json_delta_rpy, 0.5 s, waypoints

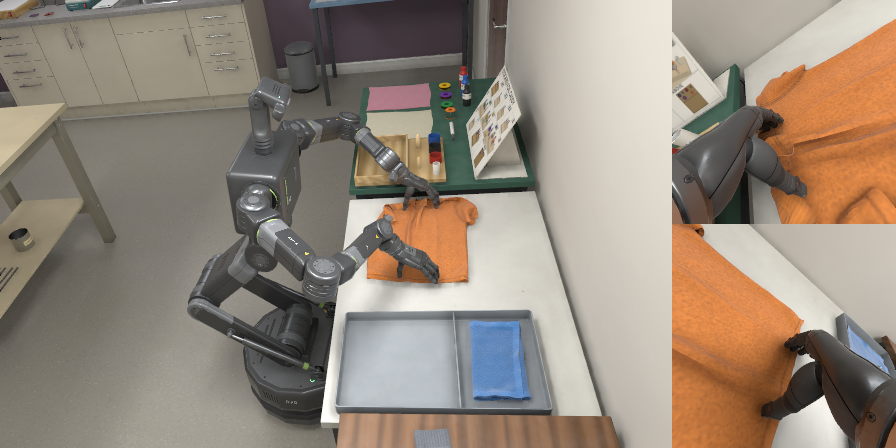R 506 -149 14, 2 1 -100, 100 0 2, 96, tips 16 -9 123, 21 105 124, 5 107 125, -13 107 121, -28 103 103. L 496 217 17, 4 -14 -99, -99 -10 -2, 96, tips 16 12 123, 21 -105 124, 4 -106 126, -12 -107 122, -28 -104 102. Base. Camera 640 -1495 1305, -21 76 -61, 98 17 -13

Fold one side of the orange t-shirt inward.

{"right": {"position": {"x": -1.5, "y": -22.6, "z": -5.7}, "rotation": {"roll": -0.2, "pitch": 0.6, "yaw": -0.2}, "thumb": {"thumb_x": -1.1, "thumb_y": 1.1, "thumb_z": 0.3}, "index": {"index_x": 0.0, "index_y": 0.6, "index_z": 0.2}, "middle": {"middle_x": -2.0, "middle_y": -2.8, "middle_z": 0.9}, "ring": {"ring_x": 0.1, "ring_y": 0.2, "ring_z": -0.1}, "little": {"little_x": -0.6, "little_y": 1.1, "little_z": -0.7}}, "left": {"position": {"x": -0.1, "y": -0.3, "z": -2.0}, "rotation": {"roll": -0.1, "pitch": 0.6, "yaw": 0.0}, "thumb": {"thumb_x": -0.4, "thumb_y": 1.0, "thumb_z": 0.3}, "index": {"index_x": -0.1, "index_y": -0.8, "index_z": 0.2}, "middle": {"middle_x": -0.8, "middle_y": 0.9, "middle_z": 0.1}, "ring": {"ring_x": -0.1, "ring_y": 0.0, "ring_z": -0.2}, "little": {"little_x": -0.1, "little_y": 0.3, "little_z": 0.3}}}
